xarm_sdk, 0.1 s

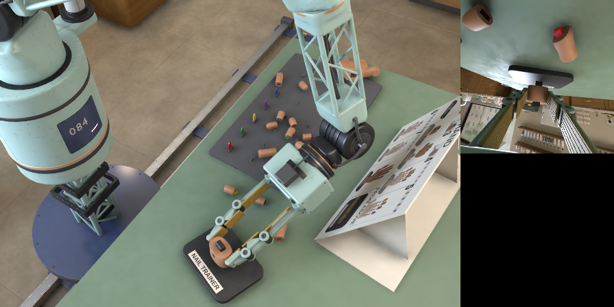R 666 -102 63, -34 -85 -41, 93 -37 -1, 55. Base. Camera 972 -484 968, -37 51 -78, 84 55 -5
arm.set_servo_cartesian([665.5, -102.2, 63.2, -178.9, 65.9, 69.4])
arm.set_gripper_position(265)
base.move(0.0, 0.0, 0.0)

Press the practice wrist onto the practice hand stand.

arm.set_servo_cartesian([665.0, -103.5, 57.2, -179.0, 65.9, 69.4])
arm.set_gripper_position(223)
